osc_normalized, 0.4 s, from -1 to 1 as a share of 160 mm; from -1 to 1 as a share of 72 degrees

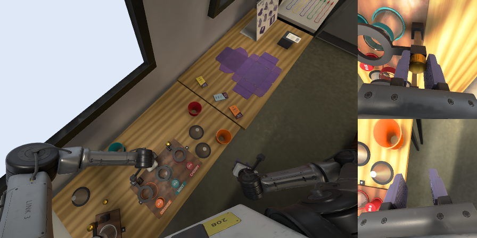R 142 -331 229, 39 -39 -83, -70 -71 0, 40. L 314 102 178, 0 0 -100, 93 38 0, 27. Base. Head -20 69. Camera 212 -19 962, 34 -12 -93, -34 -94 0

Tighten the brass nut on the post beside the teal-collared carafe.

[0.000, 0.000, 0.000, 0.000, 0.000, 0.000, 0.16, 0.002, 0.001, -0.002, -0.001, 0.001, -0.165, 1.00, 0.000, 0.000, 0.000, 0.000, 0.000]
